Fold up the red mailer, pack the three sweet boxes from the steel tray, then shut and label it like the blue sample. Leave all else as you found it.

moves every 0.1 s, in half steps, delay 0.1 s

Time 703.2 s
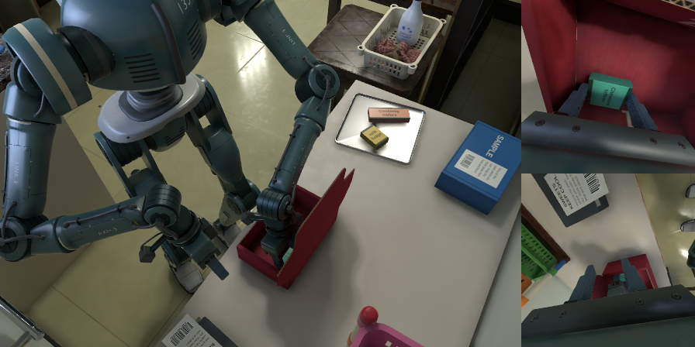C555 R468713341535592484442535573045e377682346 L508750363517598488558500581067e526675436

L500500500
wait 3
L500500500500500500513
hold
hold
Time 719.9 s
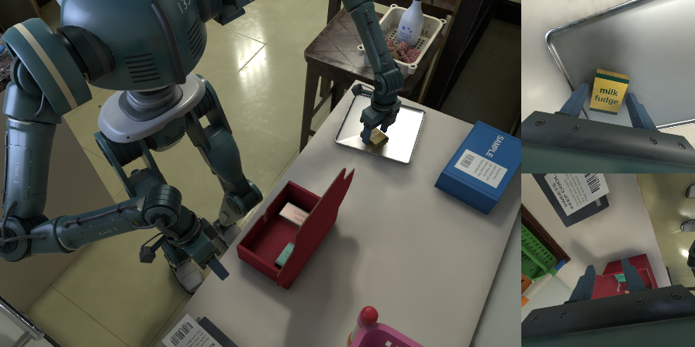C555 R468713341535592484442535573045e377682346 L575751461500600500581500559065e545649512

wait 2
L500500500500500500497
L500500500500500500496
hold
L500500500500500500497
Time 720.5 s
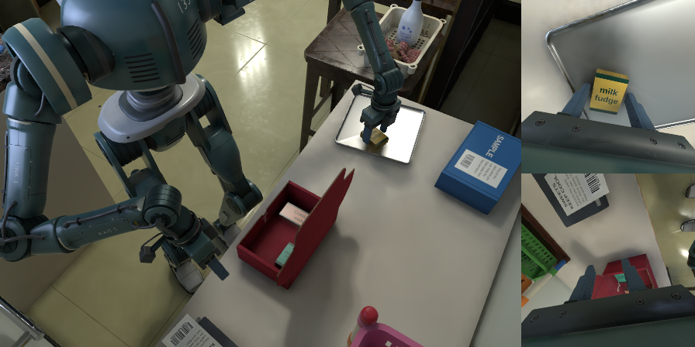C555 R468713341535592484442535573045e377682346 L575751461500600500581500559061e545649512

hold
L500500500500500500497
hold
L500500500500500500497
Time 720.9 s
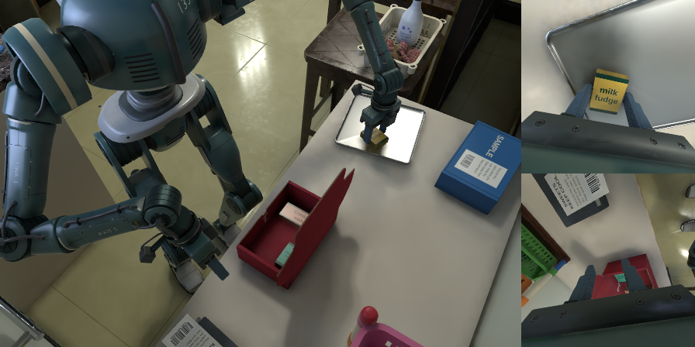C555 R468713341535592484442535573045e377682346 L575751461500600500581500559055e545649512

hold
L500500500500500500497
hold
hold
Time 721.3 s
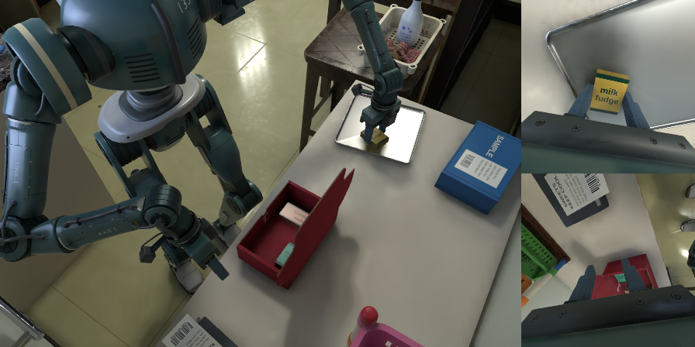C555 R468713341535592484442535573045e377682346 L575751461500600500581500559050e545649512

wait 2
L500478500500500500497
L500452500500500500496
L500426500500500500508
L496412495500502500500
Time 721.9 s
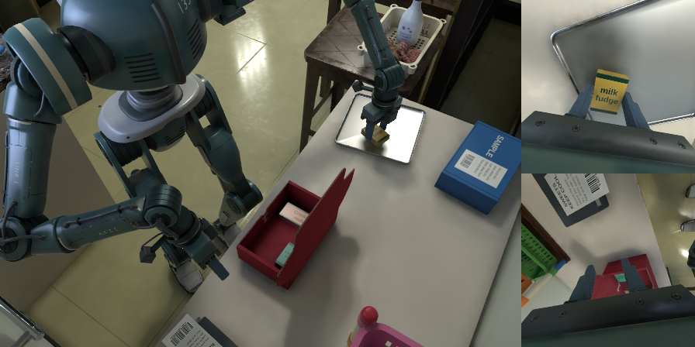C555 R468713341535592484442535573045e377682346 L575744461500600500581500559048e544645516

L484412482501508502500
L468424467501514502500
L449452449500524500500
L436480434500532500500
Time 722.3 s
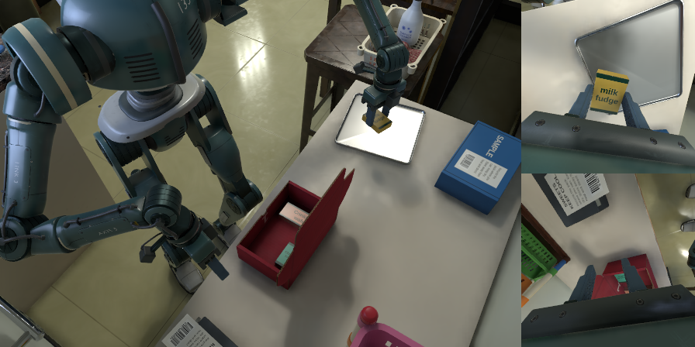C555 R468713341535592484442535573045e377682346 L570726455500600500585500553049e544641518

L430494423500534500500
L428498422500534500500
L428500422500536500500e521524442
L428500425500536500500
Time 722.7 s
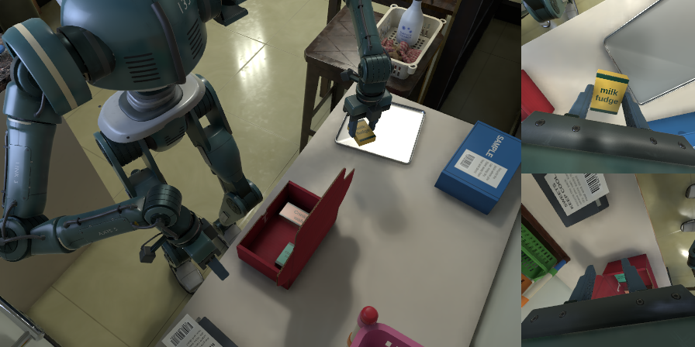C555 R468713341535592484442535573045e377682346 L555725439500600500596500529049e548646508

L428500425498534501500
L428500425498534501500
L427498423500534500500
L428500425500534500500
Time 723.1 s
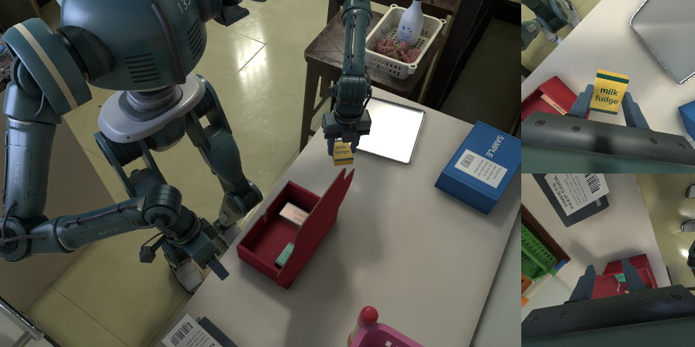C555 R468713341535592484442535573045e377682346 L542725424500600500600500506049e550651497

L430500423500536500500
L430498423500536500500e495520406
L427498423500534500500e491516404
L428500425500534500500e483516405
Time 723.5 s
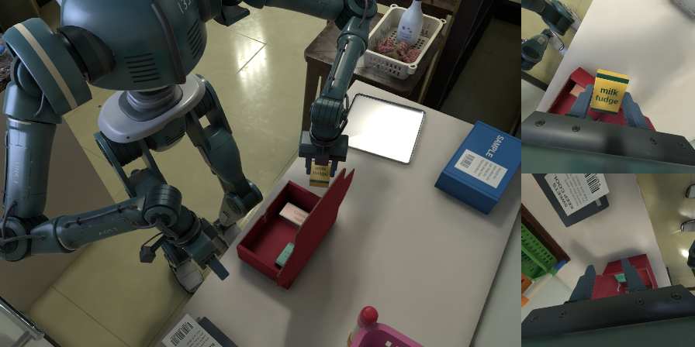C555 R468713341535592484442535573045e377682346 L524725405500600500597500476049e550658472

L428500425498534501500e476514406
L430500426498534501500
L432508429500534500500
L439522437500530500500
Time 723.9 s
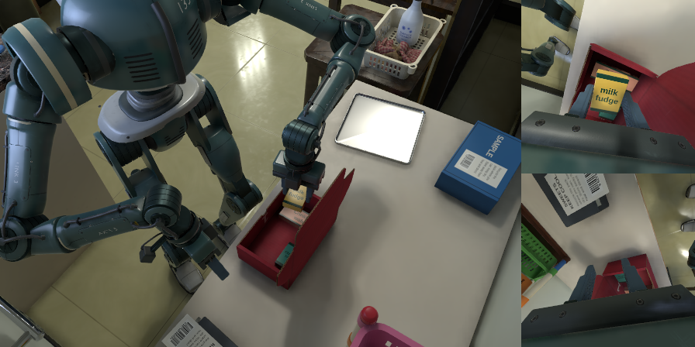C555 R468713341535592484442535573045e377682346 L511725391500600500589500455049e546660457

L463544461500518500500
L485564483
L497574497
L500572500
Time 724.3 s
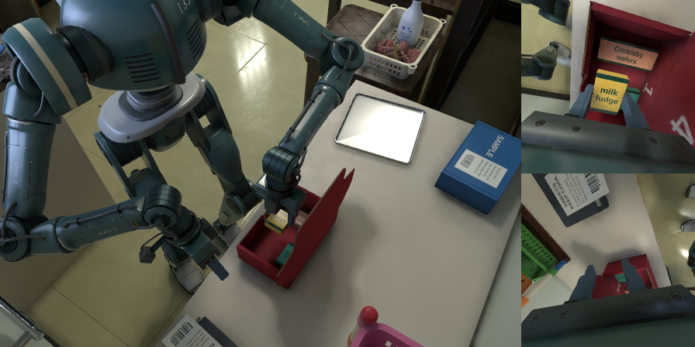C555 R468713341535592484442535573045e377682346 L502736381500600501582500442049e538667446

L500562500
L501552502
L501540502
L500526500
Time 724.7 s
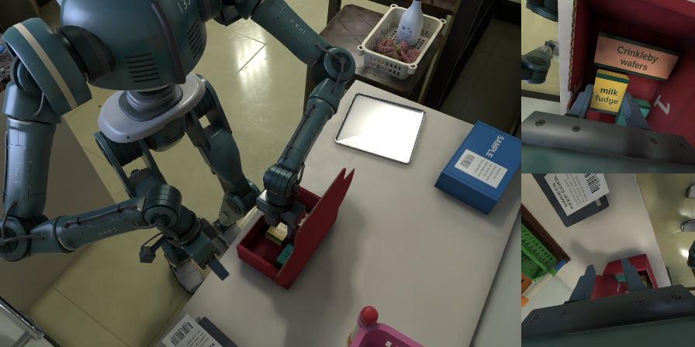C555 R468713341535592484442535573045e377682346 L502749382500600500582500442049e534672446

L500512500
hold
hold
L500500500
hold
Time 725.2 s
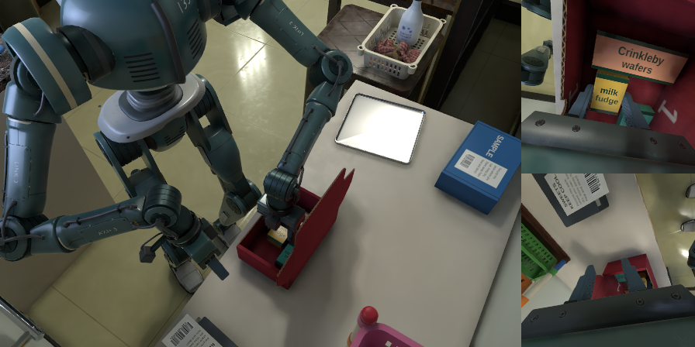C555 R468713341535592484442535573045e377682346 L502751382500600500582500442049e534673446

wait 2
R509494516499498498500 L500500500500500500514
R519486534499494496500 L500498500
R532478552499488493500 L500488500
R539476559499486493500 L502472499
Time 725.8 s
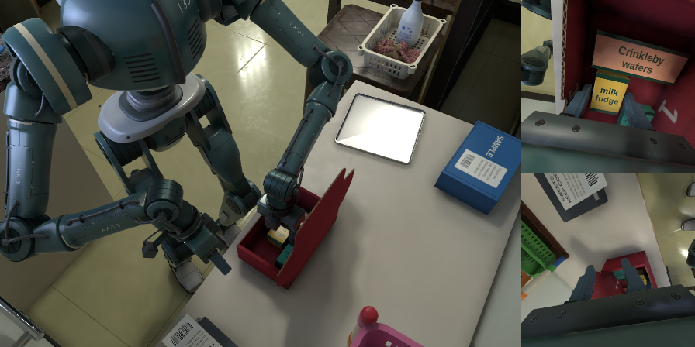C555 R471711346537592485440536571045e381683347 L502751382500600500582500442063e534672446

R532478552499490493500 L502448499
R523484538499492496500 L501424502
R512492519 L500408506
L504404510497500497500
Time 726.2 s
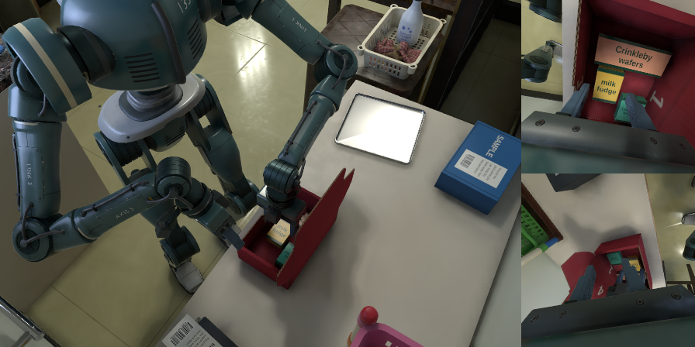C555 R477706356542590487436539566045e386685347 L502737382500600500582500442063e538667447

L516416534488496492500
L532430560478492487500
L540442579473490484500e549466601
L543450585471490483500e540466609
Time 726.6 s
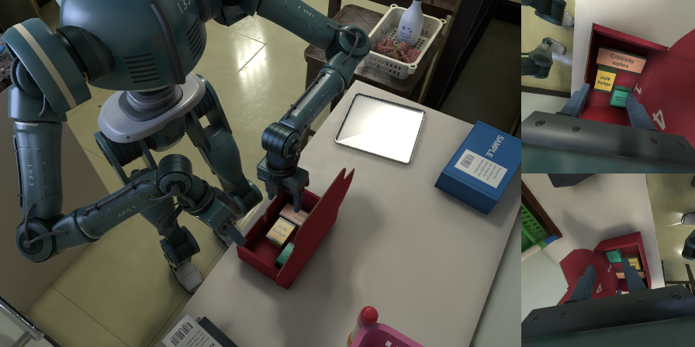C555 R477706356542590487436539566045e386685347 L507720391507599488583487446063e548659462

L543452585470490481500
L540454582471490483500
L530462567477492486500
L523474547485494489500
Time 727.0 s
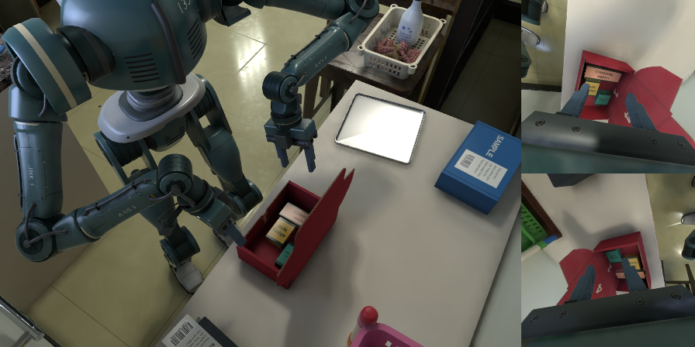C555 R477706356542590487436539566045e386685347 L515711407521593470584468456063e551654481

L513486523493496495500
hold
hold
hold
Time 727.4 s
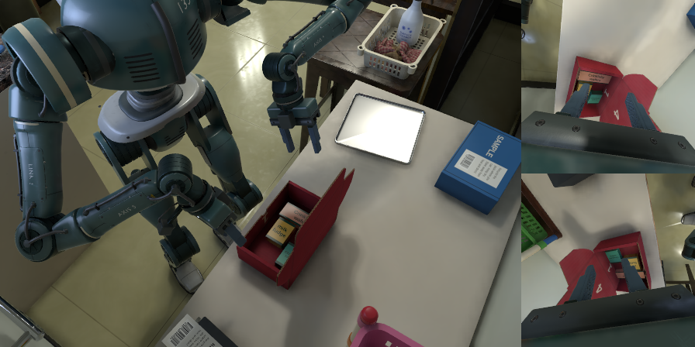C555 R477706356542590487436539566045e386685347 L518707413526590464584461462063e551652491

R519490491505492503500 L514494488500508506497
R538480480511486509500 L527486476499516514496
R556472467518480514500 L540478467500520521497
R566468460520476517500 L546474462500522524500
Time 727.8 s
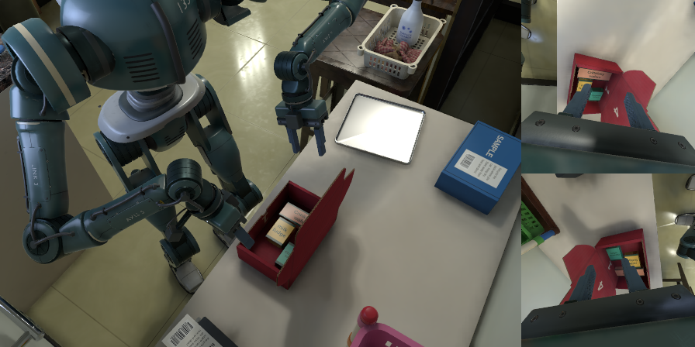C555 R484703352537593498428530563045e396682344 L523704409514592462583469454057e552647496

R575472452519480515500 L554474458500522527497
R581482447518488514500 L557480455500518530500
R582492441515496514500 L558488454498512531497
R580500440512500511500 L554496452497508532500
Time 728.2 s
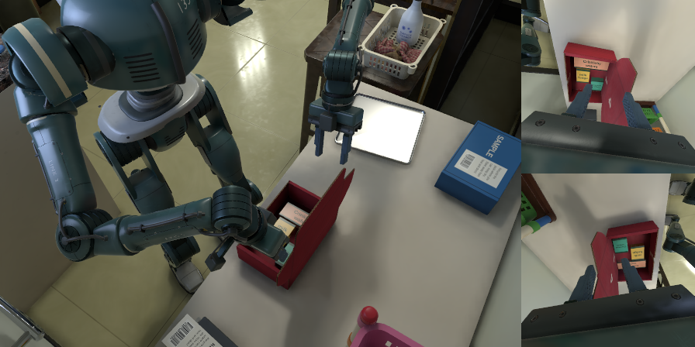C555 R502699341525596514419513557045e418671342 L535700400489592461581486444051e552644495

R566528448511500506500 L533512455490506531497
R548556461510500505500 L504526459484502527500
R524566476506502500500 L483534462478502527500e496524490
R506556489503502497500 L477534465476502524500e493530495
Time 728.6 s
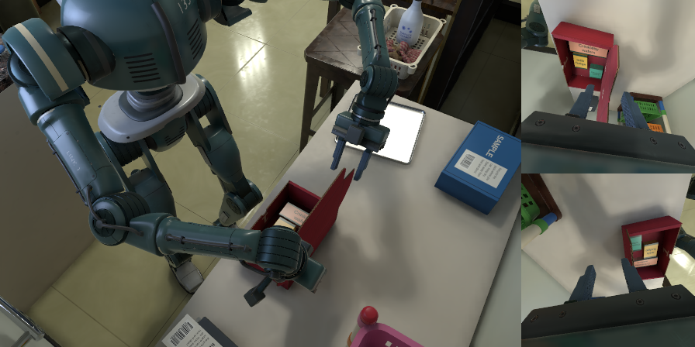C555 R513708333521595522418505557045e431665346 L538704390468582452581498442048e552649491

R499536496 L478532469477500520500e490538498
L480528475480500517500e490536495
L490516485486500512500e495520497
L496506495
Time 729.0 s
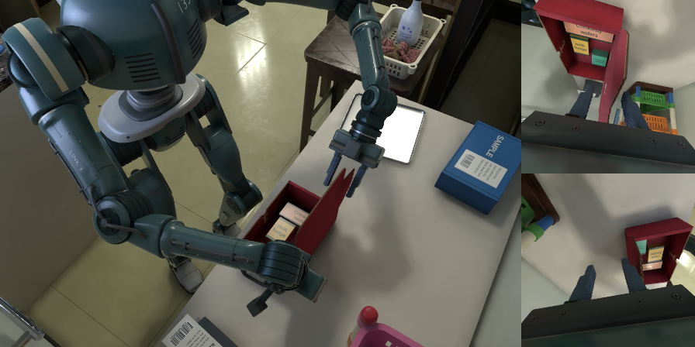C555 R513712332522595523419505558045e431666347 L534710385459570441581500442048e550655490

hold
hold
L501500502500500500460
L500500500500500500460
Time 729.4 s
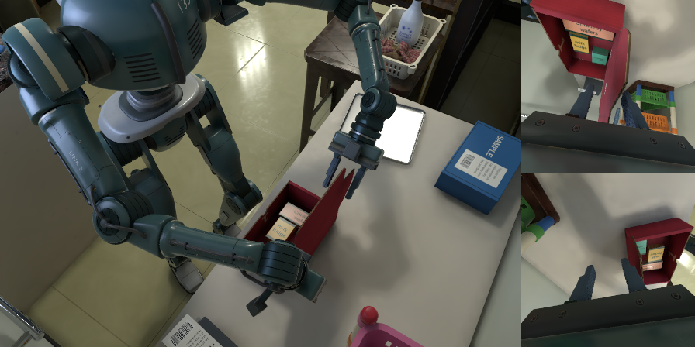C555 R513712332522595522419505558045e431666347 L534710385458569441581499442047e550655490

L500500500500500500460
L500500500500500500463
hold
hold
